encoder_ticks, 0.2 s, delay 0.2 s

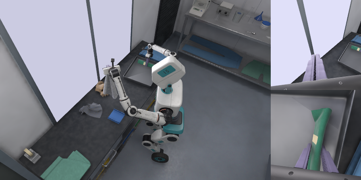R joints 103 98 -109 67 102 -87 -17, 288 -669 22, 5 20 -98, -24 -95 -21, 32. L joints 113 14 -60 59 100 -73 -6, 590 -57 506, 42 -74 -53, -86 -50 1, 3. Torso joints 253. Base. Camera 231 1050 1639, 6 -62 -78, -98 -17 6
3224,3161,808,2807,3209,1053,1851,32,3334,2206,1361,2716,3191,1214,1982,3,253,0,0,2048

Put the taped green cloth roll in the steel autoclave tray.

3225,3164,813,2811,3206,1049,1852,46,3334,2207,1361,2716,3191,1214,1983,0,253,0,0,2048
